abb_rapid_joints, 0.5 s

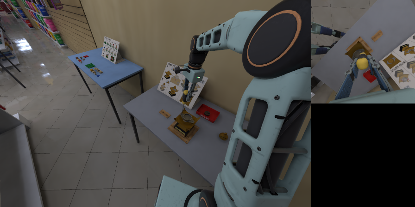R joints -11 24 9 89 -4 67 72, 517 151 317, 0 0 -100, 78 62 0, 31. Torso joints 412. Base. Camera -4 162 750, 66 23 -72, 34 -94 0
MoveAbsJ [-10.6,23.8,8.8,89.5,-3.9,67.3,71.9], vmax, fine, tool0;
g_MoveTo 30.5;
Set_torso [412.1];
Set_base [0.0,0.0,0.0];

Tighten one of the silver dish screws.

MoveAbsJ [-0.1,24.9,23.0,89.7,-10.1,67.9,8.9], vmax, fine, tool0;
g_MoveTo 21.3;
